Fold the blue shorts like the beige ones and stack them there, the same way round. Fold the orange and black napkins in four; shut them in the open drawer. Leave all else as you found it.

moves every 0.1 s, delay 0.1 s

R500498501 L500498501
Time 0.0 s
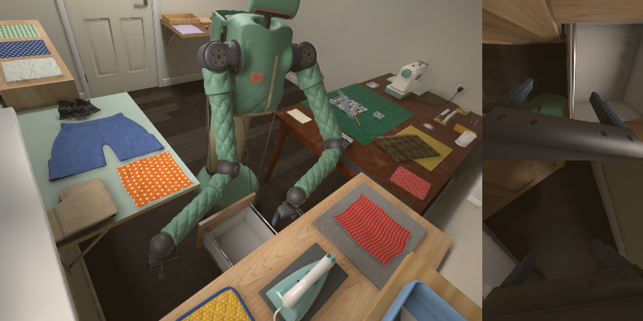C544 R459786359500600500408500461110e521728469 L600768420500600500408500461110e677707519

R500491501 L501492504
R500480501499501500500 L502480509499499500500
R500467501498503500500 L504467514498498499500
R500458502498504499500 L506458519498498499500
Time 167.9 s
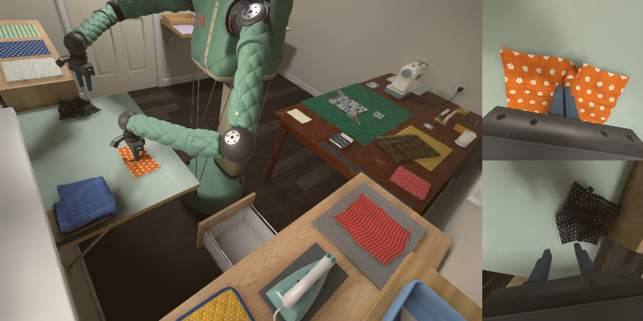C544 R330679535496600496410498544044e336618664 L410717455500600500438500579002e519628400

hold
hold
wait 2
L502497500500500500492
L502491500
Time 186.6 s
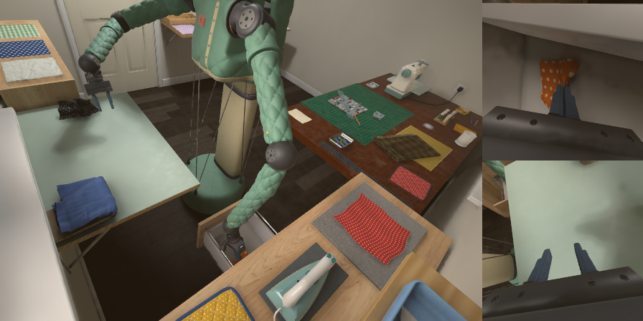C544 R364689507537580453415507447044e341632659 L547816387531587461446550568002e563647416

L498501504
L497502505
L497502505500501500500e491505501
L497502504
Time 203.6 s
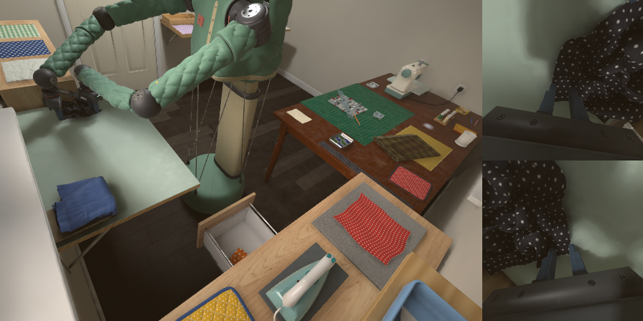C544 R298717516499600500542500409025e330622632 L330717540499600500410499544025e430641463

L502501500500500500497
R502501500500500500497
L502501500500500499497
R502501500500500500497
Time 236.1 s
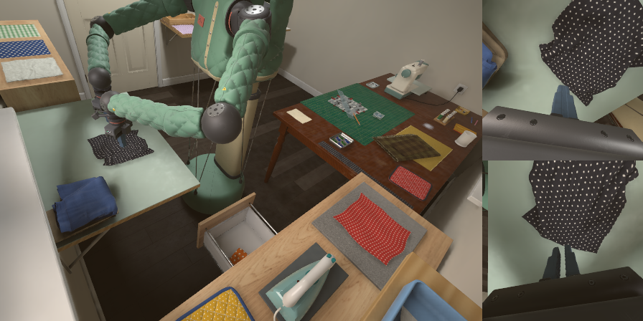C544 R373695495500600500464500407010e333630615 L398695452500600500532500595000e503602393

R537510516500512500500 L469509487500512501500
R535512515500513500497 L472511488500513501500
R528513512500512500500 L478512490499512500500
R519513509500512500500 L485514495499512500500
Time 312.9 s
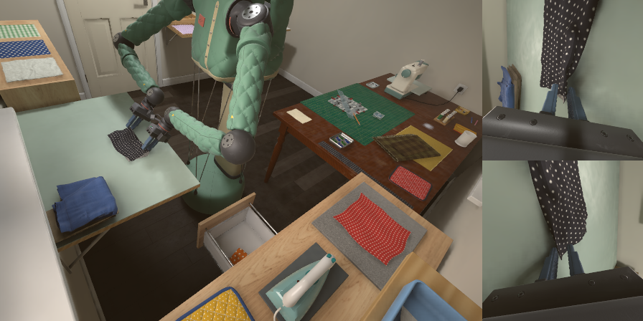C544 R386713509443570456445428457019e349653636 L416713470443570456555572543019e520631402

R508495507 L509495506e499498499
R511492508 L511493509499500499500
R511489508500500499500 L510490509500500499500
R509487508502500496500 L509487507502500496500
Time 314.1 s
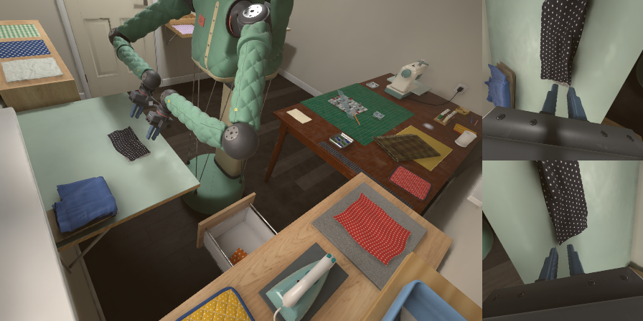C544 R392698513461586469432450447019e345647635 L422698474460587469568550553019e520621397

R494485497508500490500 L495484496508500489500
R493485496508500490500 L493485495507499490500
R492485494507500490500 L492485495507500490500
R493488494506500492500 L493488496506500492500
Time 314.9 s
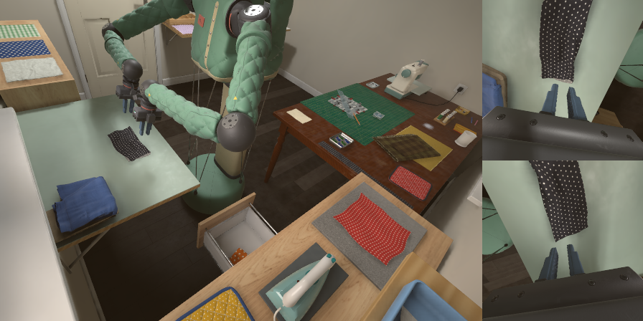C544 R387690509481597485424475440019e339640629 L417690471481597485577525559019e515609393

L500499501
hold
R500499501
hold
L500499501
hold
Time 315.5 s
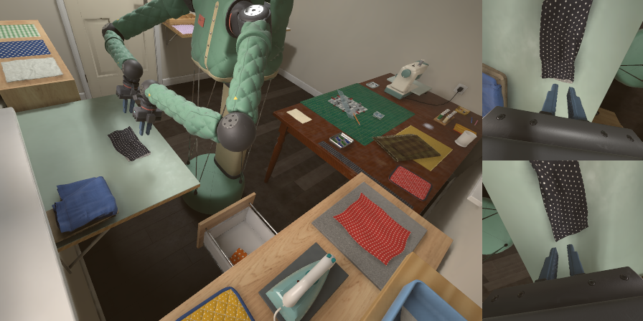C544 R387690510480597485424475440019e340640629 L417690471481597485577525559019e515609393

hold
R495498506498499497500 L499499501500504499540
R489497510496499495500e497489524 L497499501500509497540
R484496515495499493500 L495499502499513496540
R481496518494499491500 L494499503499516496525
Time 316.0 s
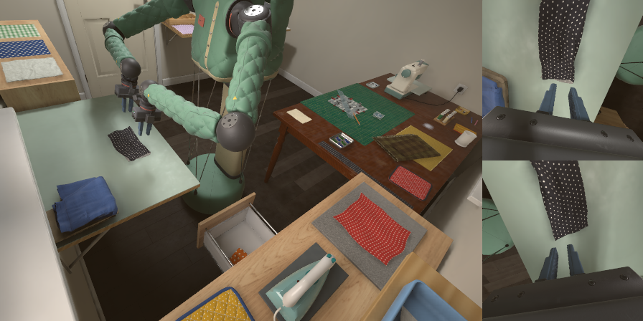C544 R385689511484597482423476440019e339638635 L417690471481597486580523555035e514608393

R480497519493499490500 L493500503500517495500
R481496518493498490500 L492500502500517495500
R482496516493498490500 L492501502500518495500e483490500
R483496514493499490500 L493502503500517496500
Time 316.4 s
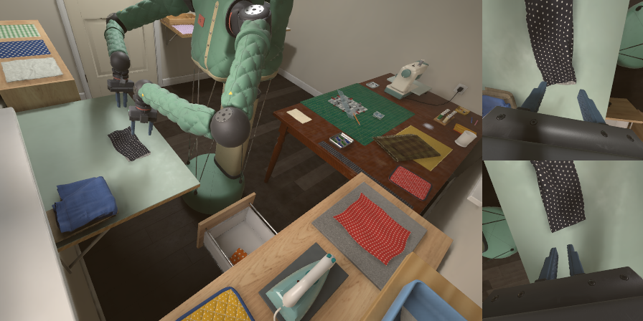C544 R377688518498596473422482441019e339632653 L413690471485598489592518534060e510605393

R484497514493499490500 L492501502500517496500
R486498512493498490500 L493502503500517495500
R487498510493498491500 L492501503500517495500
R487497509494499492500 L492502503500517496500
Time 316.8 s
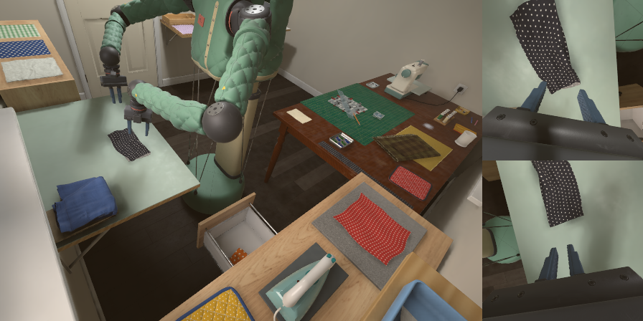C544 R369687524512593464421488440019e341625667 L410691472490599493599511509060e503602393

R489498508495499493500 L492502503500518497500
R490499507496499494500 L492503503500517498500
R491499506496499494500 L492504504500518498500
R491499506496500495500 L492505504501518498500e482495504
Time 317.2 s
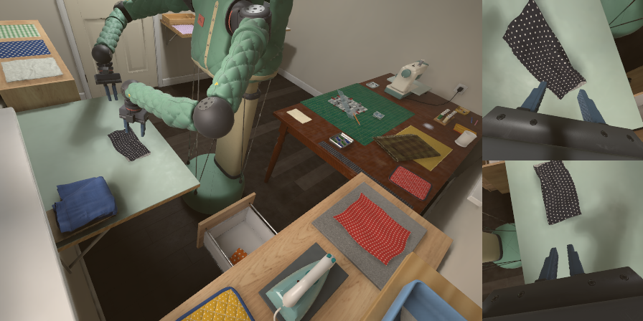C544 R364687527523588458421492440019e343621675 L406693473493600495599506484060e497600394

R490499506496500495500 L490505504501518498500
R491498506496499495500 L490506505500517498500
R492499505497499495500 L490507506500517498500
R493499505497499495500 L490507506501518498500
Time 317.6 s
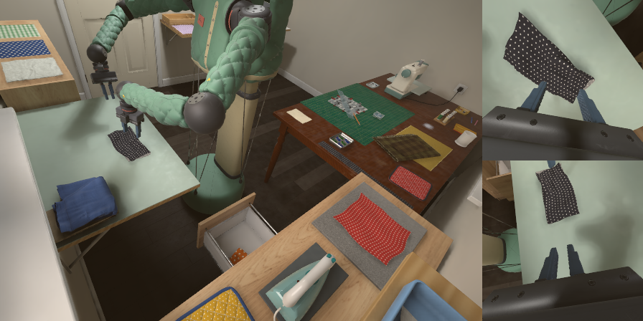C544 R359687530530583453420495440019e345619680 L401696475495600497591503459060e490598396

R494499504496499495500 L489507506501518498500
R493498503496499495500 L490508506501518498500
R494498502496499495500 L489509507500518499500
R495498501496500495500 L490509507500517499500
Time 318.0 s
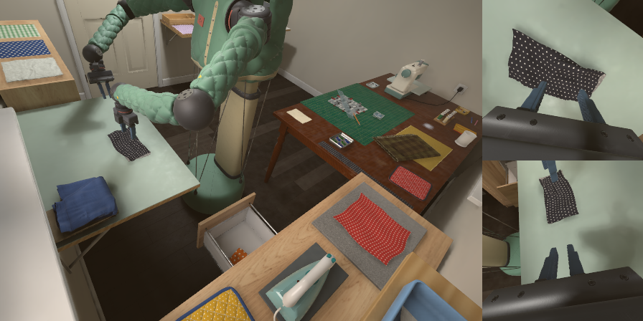C544 R356687532537578449421498439019e346618683 L396699478498600499577501437060e483598398

R498499501497500496500 L491508506501514499500
R499499500498500497500 L494505504501510499500
L498502501
hold
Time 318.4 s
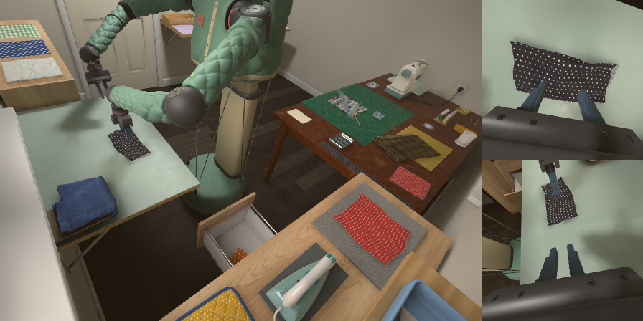C544 R354687532542573446421500438019e347619684 L392703480500600500563500422060e477599401

L502499500500500500500
R501498500
hold
hold
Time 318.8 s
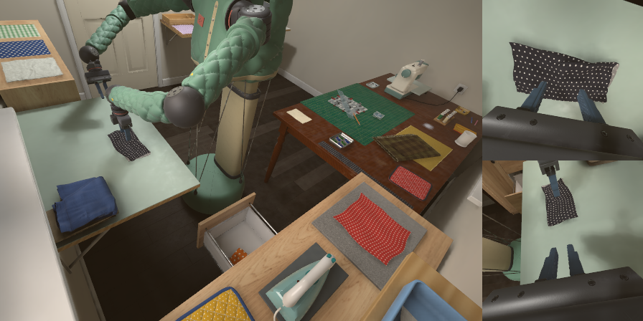C544 R354687532542573446421500438019e347619684 L392703480500600500562500421060e477599401

R502498499
L502498500
hold
hold
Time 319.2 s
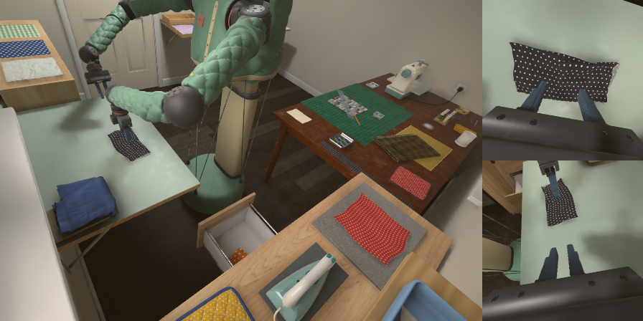C544 R354687532542573446421500439019e347619684 L392703480500600500562500422060e477599401

hold
L502502500
L502506500500498500500e495503503
L502510500500497500500
L502511500500496500500
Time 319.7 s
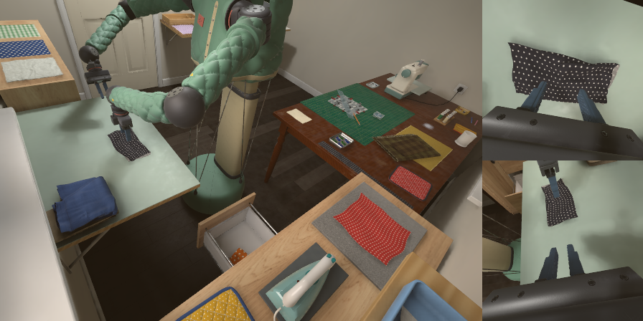C544 R354687532542573446421500439019e347619684 L392705480500600500563500422060e476599401

L502512500500496500500
L502511499500496501500
L502512500500496501500
L503512500500497500500
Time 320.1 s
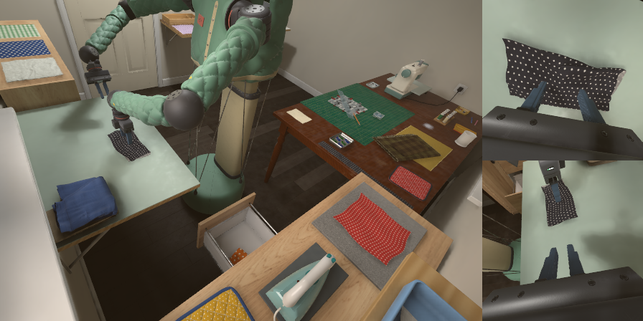C544 R354687532542573446421500439019e347619684 L392710480500600500567500426060e476603402

L502509501500497500500
L501506500
hold
hold
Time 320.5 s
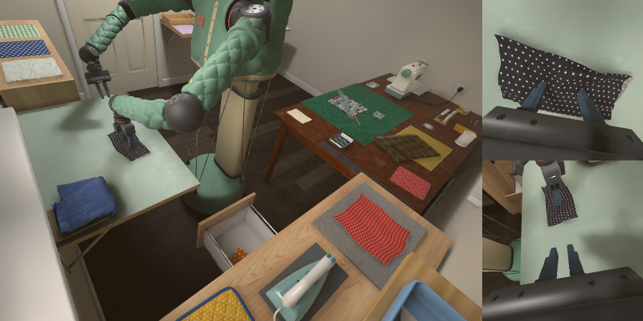C544 R354687532542573446421500439019e347619684 L393715481500600500570500429060e477606403

L501499500
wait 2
L502500500
L502501500
L501502500
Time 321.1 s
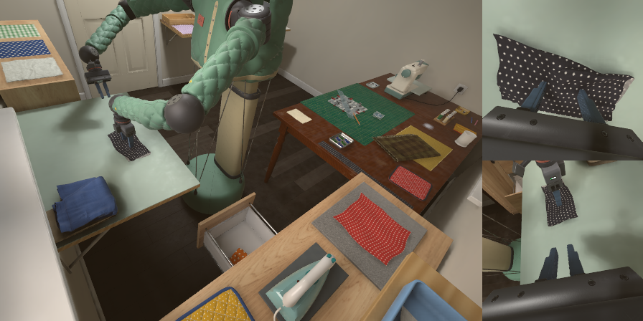C544 R354687532542573446421500439019e347619684 L393715481500600500570500429060e476606403

L501502500
L501502500
L502502500
L502502500
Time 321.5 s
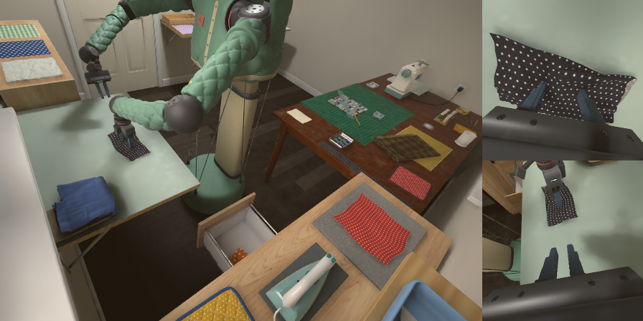C544 R354687532542573446421500439019e347619684 L393717481500600500570500429060e476607403

L502502500
hold
hold
hold
L502502500500500500497
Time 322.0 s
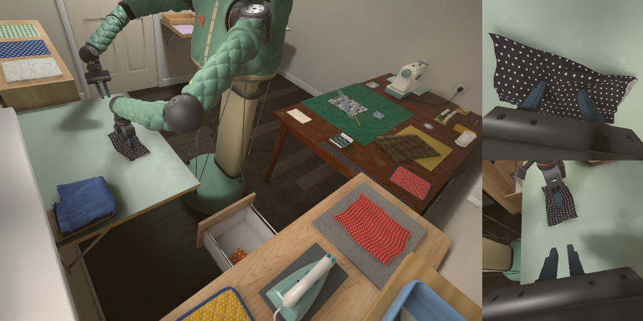C544 R354687532542573446421500439019e347619684 L393717481500600500570500429061e476607403

hold
hold
L502501500500500500497
hold
L501502500500500500497
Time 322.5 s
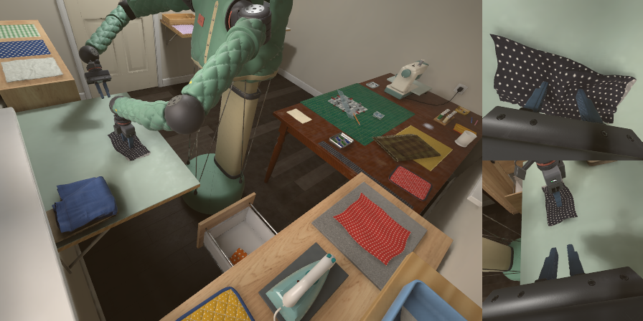C544 R354687532542573446421500439019e347619684 L393717481500600500570500429055e476607403

hold
L502501500500500500497
hold
L502501500500500500497
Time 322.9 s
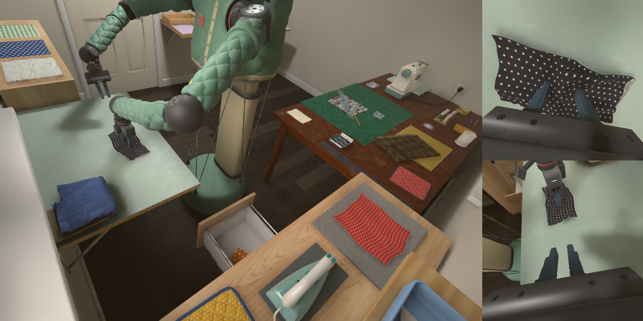C544 R354687532542573446421500439019e347619684 L393717481500600500570500429049e476607403

hold
L502502500500500500497
hold
L502501500500500500497
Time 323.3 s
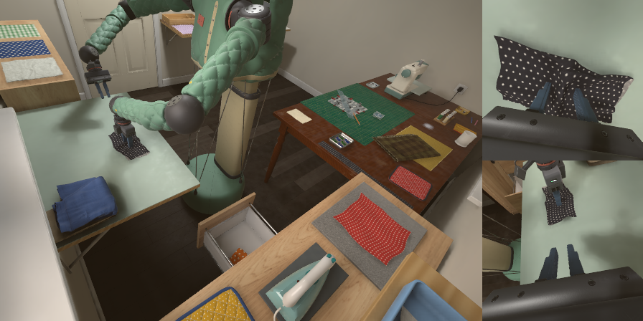C544 R354687532542573446421500439019e347619684 L393717481500600500570500429044e476607403

hold
L502502500500500500497
hold
L502501500500500500497
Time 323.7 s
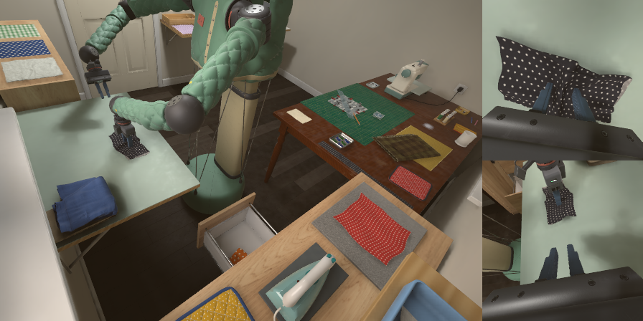C544 R354687532542573446421500439019e347619684 L393717481500600500570500429038e476607403

hold
L501502499500500500497
hold
L502501500500500500497
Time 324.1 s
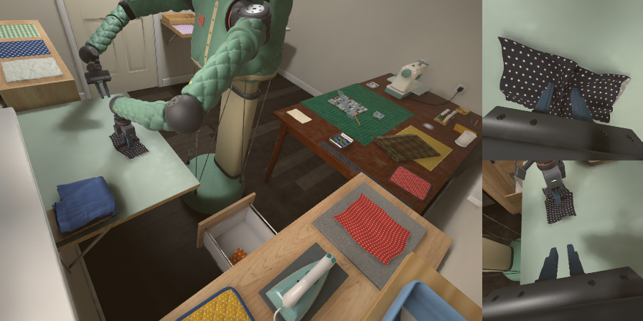C544 R354687532542573446421500439019e347619684 L393717481500600500570500429033e476607403

hold
L502502500500500500497
hold
L502501500500500500497
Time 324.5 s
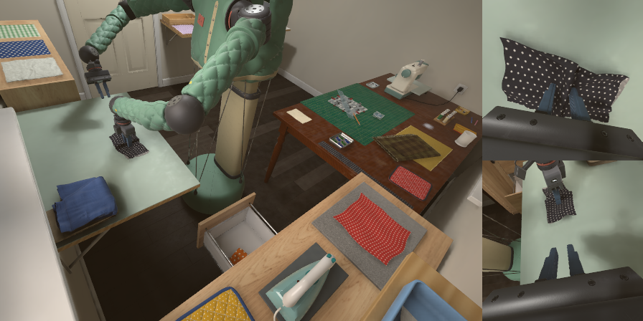C544 R354687532542573446421500439019e347619684 L393717481500600500570500429027e476607403

hold
L502502500500500500497
hold
L502501500500500500497
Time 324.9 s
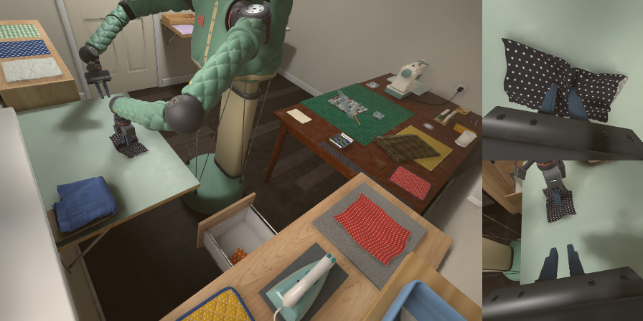C544 R354687532542573446421500439019e347619684 L393717481500600500570500429022e476607403

hold
L502502500500500500497
hold
L502501500500500500497
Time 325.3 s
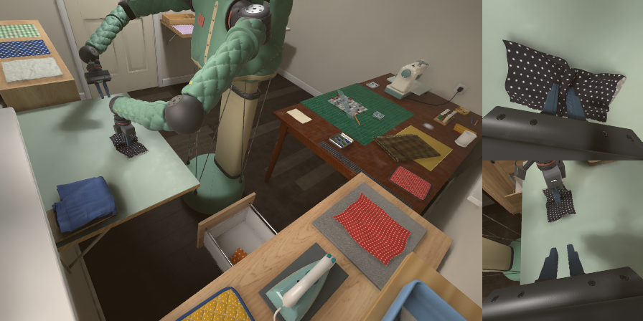C544 R354687532542573446421500439019e347619684 L393717481500600500570500429017e476607403

hold
L501502500500500500497
hold
L502501499500500500497
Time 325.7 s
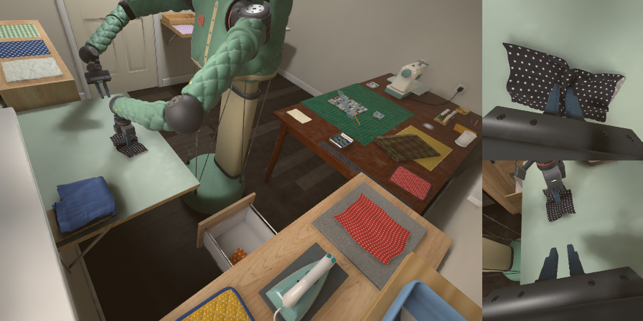C544 R354687532542573446421500439019e347619684 L393717481500600500570500429012e476607403

hold
L502502500500500500497
hold
hold
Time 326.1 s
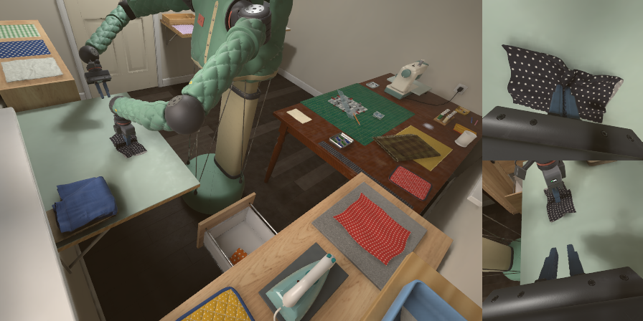C544 R354687532542573446421500439019e347619684 L393717481500600500570500429003e476607403

L502501500
hold
hold
L502502500
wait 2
L502502500500500500497
hold
L502501500
